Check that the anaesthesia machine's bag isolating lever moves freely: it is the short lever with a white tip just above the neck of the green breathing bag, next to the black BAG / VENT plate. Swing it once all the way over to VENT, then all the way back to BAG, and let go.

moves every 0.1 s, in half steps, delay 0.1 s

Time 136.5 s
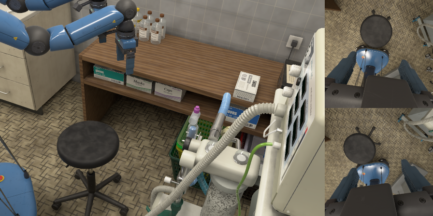C539 R481677526500600500542500409094e410637493 L450668566500600500542500409094e374634563

hold
R500504500 L500504500
R500518500e500518500 L500518500e500518500
R500536500e500538500 L499536498e500538500
R500546500e500548500 L499548498e500548500
R500548500e500546500 L500548500e500546500
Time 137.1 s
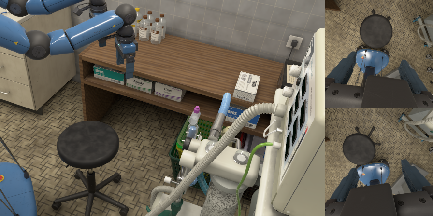C539 R481683526500600500542500409094e410642493 L450673565500600500542500409094e374638563

R500546500e499544498 L500546500e498544501
R498536501e500540500 L500534500e500540500
R497518500e501528502 L498518501e503526500
hold
L499498498
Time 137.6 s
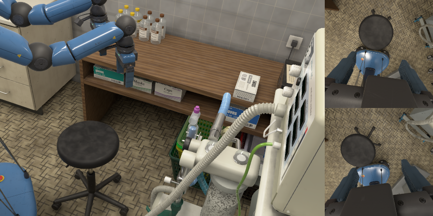C539 R481692526500600500542500409094e410653493 L450683566500600500542500409094e374649563

hold
hold
R502502496499500498460
R508506470494494495460
R514510441489488488460
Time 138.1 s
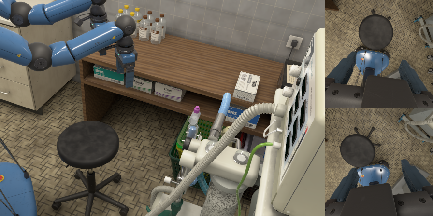C539 R481692525501600499543499410093e410653493 L450683566500600500542500409094e374649563

R517516415484484482460
R521516403481482477500
R523518399479480478500
R524518398479480478500
R524518401479482478500
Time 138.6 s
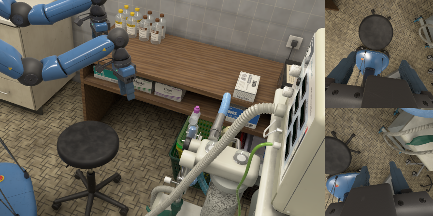C539 R487697500520597485555476420046e404663485 L450683565500600500542500409094e374649563

R524518401479482478500
R525516402479480478500
R527516401478480477500
R527516401478482477500
R526516404479482478500
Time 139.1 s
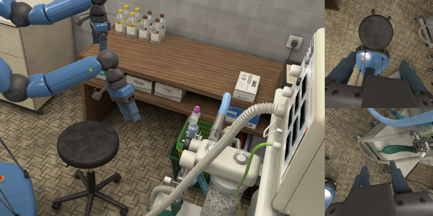C539 R494702473543586472560450438046e394673474 L450683566500600500542500409094e374649563

R528518406481480477500
R530518406481480477500
R530518406479480478500
R533518406479480478500
R536522410481480477500
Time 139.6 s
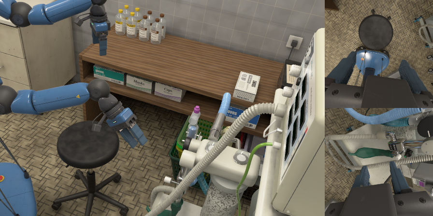C539 R502707447565569468557428461046e386679465 L450683566500600500542500409094e374649563

R540522416481482477500
R541524430482484479500
R539522449485486483500
R526512474493492490500
R510502493
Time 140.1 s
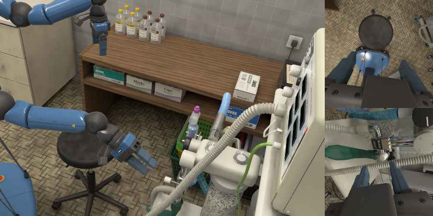C539 R512713428580551469548414482046e385679457 L450683565500600500542500409094e374649563

hold
hold
R498500501
R503502498
R524504482500498500500
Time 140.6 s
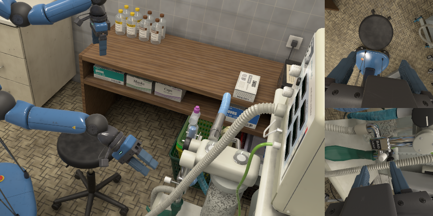C539 R513713428581550469547413482046e386679457 L450683566500600500542500409094e374649563

R545506467
R552514469
R547524480
R535522487
R524514492500498500483
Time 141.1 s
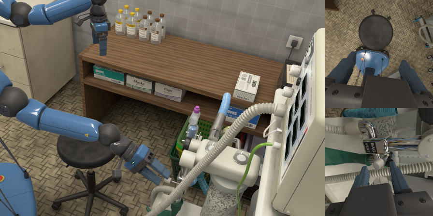C539 R524717421581550470547413483046e398671453 L450683565500600500542500409094e374649563

R514508495
R508504497
R503500498
hold
R500500500
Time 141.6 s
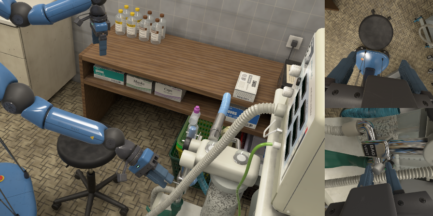C539 R528719420582550471547413483029e405665451 L450683565500600500542500409094e374649563

hold
hold
hold
R502492499
R505484496
R505478496
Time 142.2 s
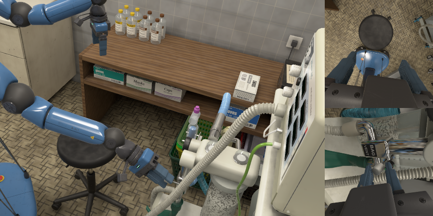C539 R528718420581550471547413483029e405665451 L450683565500600500542500409094e374649563

R506470498
R509462496 L498498501
R512456496
R515462494
R517470493
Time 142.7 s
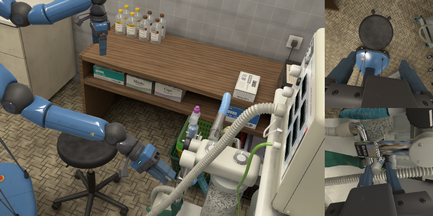C539 R529712420581551471548414483029e404666451 L450682566500600500542500409094e374649563

R521470492
R521474492
R515482494
R512488496
R512486496
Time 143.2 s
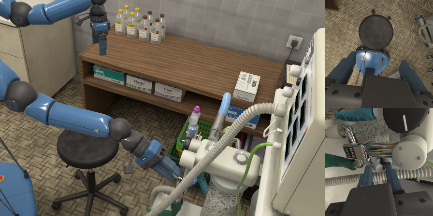C539 R532707419581551471548414483030e407663450 L450682566500600500542500409094e374649563

hold
hold
R506498498
R498510501
R490520503
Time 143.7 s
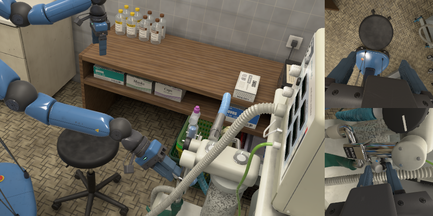C539 R532707419581552471549414483030e408662450 L450682566500600500542500409094e374649563

R484528505
R480532507
R474540509
R478546507 L502500499
R487538502
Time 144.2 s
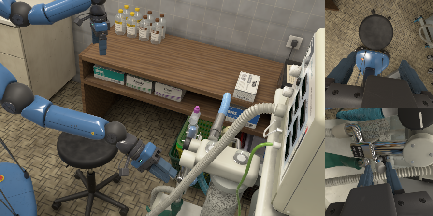C539 R528712420582549471546413483030e404666452 L450682566500600500542500409094e374649563

R491538501 L503500498
R494536502
R497530500
R498518501
R496518501
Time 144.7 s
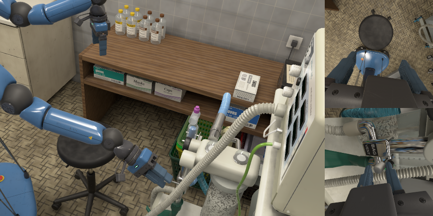C539 R527719421582549471546413484030e403666452 L450683566500600500542500409094e374649563

hold
hold
R497508500501502504529
R497500500
R488488504
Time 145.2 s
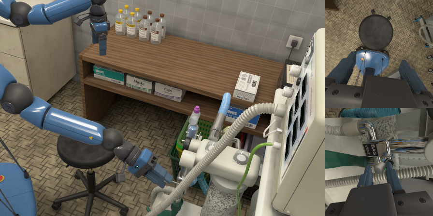C539 R527719421582549470546413483030e404666452 L450683566500600500542500409094e374649563

R470476510
R447462519
R430454526
R426452527
R433458524
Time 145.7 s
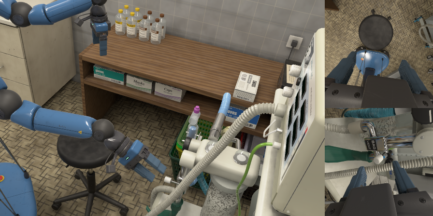C539 R519713423581550470547413483059e390676455 L450683565500600500542500409094e374649563

R461476514
R488492504
hold
hold
hold
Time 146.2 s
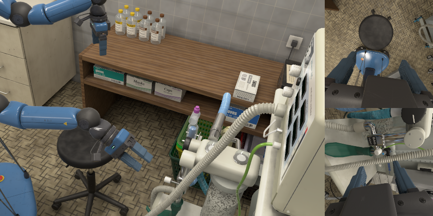C539 R507706428581550470547413483060e380681457 L450683566500600500542500409094e374649563

hold
hold
hold
hold
hold
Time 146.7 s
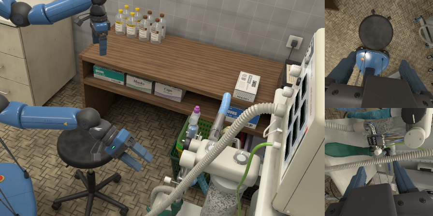C539 R507706428581550470547413483060e380681457 L450683566500600500542500409094e374649563

hold
R497498500
hold
hold
hold
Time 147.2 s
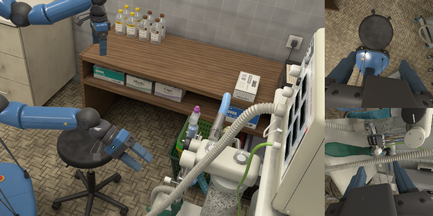C539 R507706428581550470547413483060e380681457 L450683566500600500542500409094e374649563

hold
hold
hold
hold
hold
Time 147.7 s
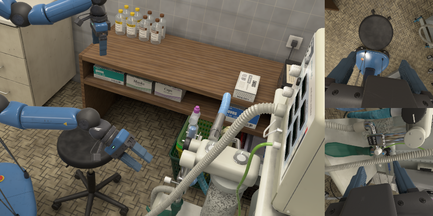C539 R507706428581550470547413483060e380681457 L450683566500600500542500409094e374649563

hold
hold
hold
hold
hold
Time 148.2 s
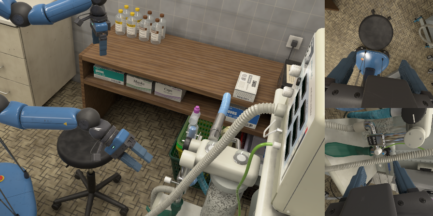C539 R507706428581550470547413483060e380681457 L450683566500600500542500409094e374649563

done
